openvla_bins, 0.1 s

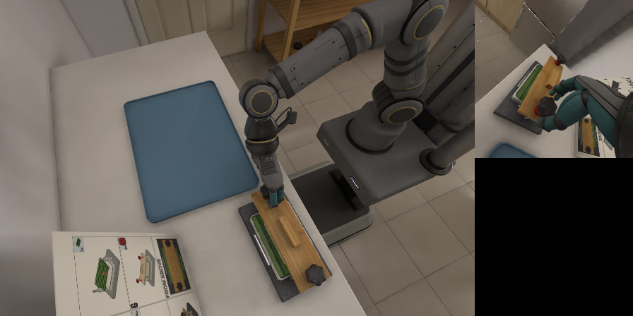R 72 70 583, -1 49 87, 24 85 -47, 48, tips 13 9 104, 20 70 105, 5 69 105. Base. Camera 674, 1 -49 -87

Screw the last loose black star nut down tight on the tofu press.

129 128 128 130 111 97 110 128 132 128 128 123 128 128 124 128 128 128 128
